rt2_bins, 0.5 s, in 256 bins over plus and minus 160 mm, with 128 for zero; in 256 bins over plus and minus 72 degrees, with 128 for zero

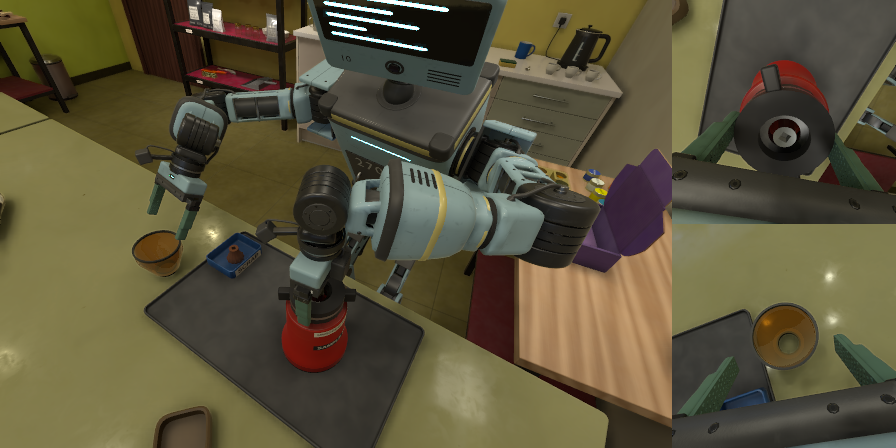R 604 -282 133, 58 -3 -82, -5 -100 0, 110. L 558 118 171, 0 0 -100, -97 -24 0, 96. Base. Camera 821 310 633, -62 -40 -67, -60 80 7

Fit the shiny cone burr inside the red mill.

0 128 128 128 128 128 128 0 127 128 132 128 128 113 94 128 128 128
